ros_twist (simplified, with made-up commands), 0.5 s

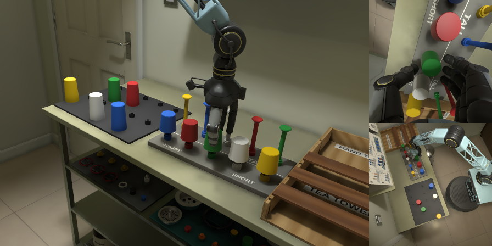R 663 -453 114, 6 4 -100, 90 43 7, 59, tips 0 -42 176, 30 39 178, 0 40 178, -30 38 178. Camera -3 -940 540, 65 61 -44, 70 -71 6

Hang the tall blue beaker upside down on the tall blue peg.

twist: {linear: {x: -0.008, y: 0.028, z: 0.080}, angular: {x: 0.00, y: 0.00, z: 0.03}}
gripper: {position: 0.059}
thumb: {thumb_x: 0.000, thumb_y: 0.000, thumb_z: 0.000}
index: {index_x: 0.000, index_y: 0.000, index_z: 0.000}
middle: {middle_x: 0.000, middle_y: 0.000, middle_z: 0.000}
ring: {ring_x: 0.000, ring_y: 0.000, ring_z: 0.000}
